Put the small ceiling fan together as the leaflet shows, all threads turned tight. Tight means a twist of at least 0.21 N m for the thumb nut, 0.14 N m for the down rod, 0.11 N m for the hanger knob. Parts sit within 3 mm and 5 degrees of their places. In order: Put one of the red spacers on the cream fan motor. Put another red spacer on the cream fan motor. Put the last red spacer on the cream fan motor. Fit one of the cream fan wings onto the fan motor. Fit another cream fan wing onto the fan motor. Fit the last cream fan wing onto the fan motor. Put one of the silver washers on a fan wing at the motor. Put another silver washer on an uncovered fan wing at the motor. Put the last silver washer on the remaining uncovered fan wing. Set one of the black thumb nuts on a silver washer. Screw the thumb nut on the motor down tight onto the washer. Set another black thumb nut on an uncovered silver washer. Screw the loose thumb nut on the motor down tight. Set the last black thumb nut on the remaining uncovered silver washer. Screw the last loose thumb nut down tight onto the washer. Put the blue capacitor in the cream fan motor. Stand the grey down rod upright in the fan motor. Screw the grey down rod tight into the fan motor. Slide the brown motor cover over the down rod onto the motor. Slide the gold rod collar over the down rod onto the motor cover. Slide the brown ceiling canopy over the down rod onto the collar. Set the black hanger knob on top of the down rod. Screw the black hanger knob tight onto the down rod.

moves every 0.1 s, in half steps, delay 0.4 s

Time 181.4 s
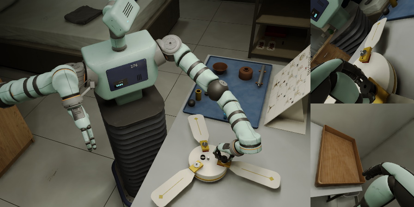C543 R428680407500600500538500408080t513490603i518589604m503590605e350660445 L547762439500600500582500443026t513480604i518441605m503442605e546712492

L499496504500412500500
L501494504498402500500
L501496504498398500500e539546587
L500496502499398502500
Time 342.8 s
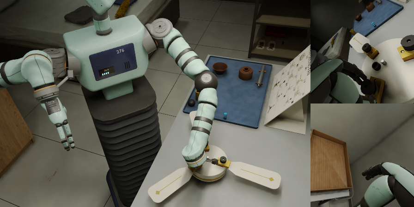C543 R422654387500600500539500408080t513490603i518589604m503590605e344632428 L516762436501600500523500403035t513485604i518437606m504437605e532687476

L501498504498398500500t500495501i500506500m500505500
L501498504498396500500t500495500m500505500
L501498504498396500500t500494500i500506500m500505500e554490574
L499498504498406502500t500497499i500502499m500501499
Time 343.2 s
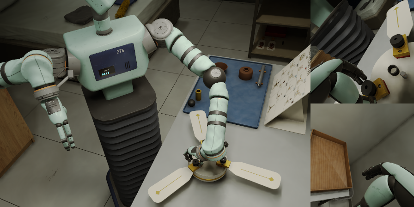C543 R422654387500600500539500408080t513490603i518589604m503590605e344632428 L516762436501600500585500448034t513484604i518437606m504438605e543687486

L499496504498444502500t501489498i499506498m500502499
L498496502498492500500t502481494i499512496m500505498
L498498500498544500500t502480494i499514496m500506498
L496498501500584500500t502485496i500511497m500504499
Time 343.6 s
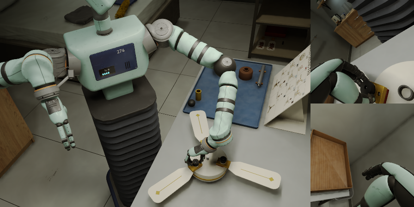C543 R422654387500600500539500408080t513490603i518589604m503590605e344632428 L517762436500600501597499523024t512480605i518443606m504443605e554685501

L496498501500602500500t501484495i499513496m500504498e448510424
L496498501500608500500t500481494i499513496m500505499
L497498503500608498500t500480493i499514495m500505498
L497498503500606498500t499481493
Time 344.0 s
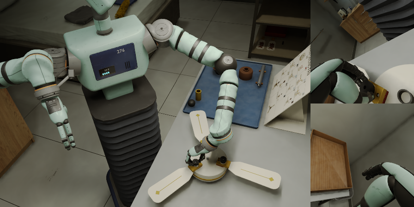C543 R422654387500600500539500408080t513490603i518589604m503590605e344632428 L517762437500600500600500499020t514477604i518444605m503444604e551687497

L497498503500608500500t499482494i500513496
L497498503500608500500m501503499e446496453
L497498503500606498500t498482494i499512496
L497498503500606498500t498483494
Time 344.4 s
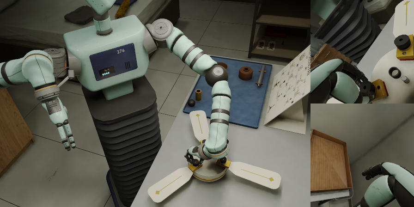C543 R422654387500600500539500408080t513490603i518589604m503590605e344632428 L517762437500600500570500428019t514477604i518444605m503445604e539688483

L498498502500608500500t498484495i499511497
L498498502500608500500
L497498503500606498500
L497500503500606498500t498488497i499509498m500503499
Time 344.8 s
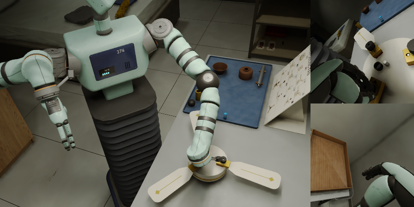C543 R422654387500600500539500408080t513490603i518589604m503590605e344632428 L517762436500600500498500400020t514477604i518444605m503445604e531687476

L498500502502608500500t499496499i499503499m500501499
L498498502502600500500t500501500i499500500m500499500
L497498503500562500500t500502500i500499500
L498498502500524500500t500502500i500499500m500498500
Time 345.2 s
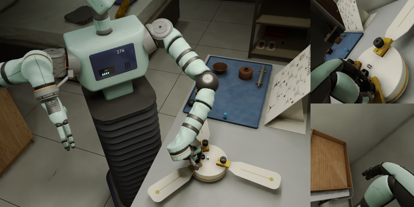C543 R422654387500600500539500408080t513490603i518589604m503590605e344632428 L517763436500600500427500432020t514477604i518444605m503444604e533689478

Lt499503500i500499500m500498500
Lt499506500i500496500m500495500
L498498502
Lm500496501
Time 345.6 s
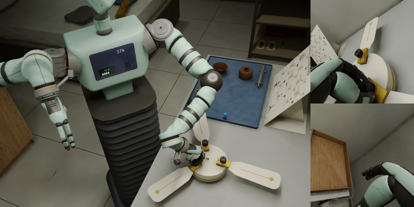C543 R422654387500600500539500408080t513490603i518589604m503590605e344632428 L517762436500600500404500473024t515479604i518441606m503443604e537692483

L501498504
Lt499501501
Lt499500500
L500498502
